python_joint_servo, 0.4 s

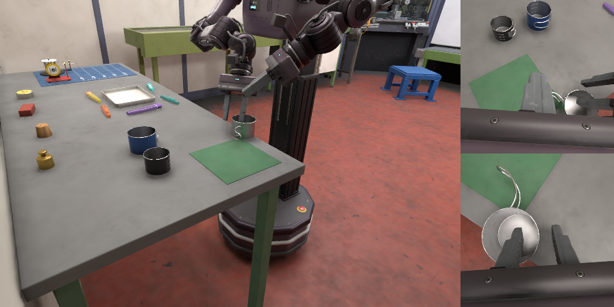R joints 48 -13 -69 73 -60 -63 -82, 439 248 49, 39 30 -87, 61 -79 0, 36. L joints 51 104 -70 119 -21 14 -104, 481 356 162, 62 -45 -64, -59 -81 0, 0. Torso joints 759. Camera 925 869 364, -53 -69 -48, -80 60 3
right.servo_j([0.842, -0.220, -1.201, 1.283, -1.051, -1.099, -1.427])
right.gripper.move(0.036)
left.servo_j([0.883, 1.811, -1.224, 2.072, -0.368, 0.245, -1.814])
left.gripper.move(0.000)
torso.move(0.759)

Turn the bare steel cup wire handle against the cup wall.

right.servo_j([0.854, -0.220, -1.230, 1.256, -1.002, -1.069, -1.450])
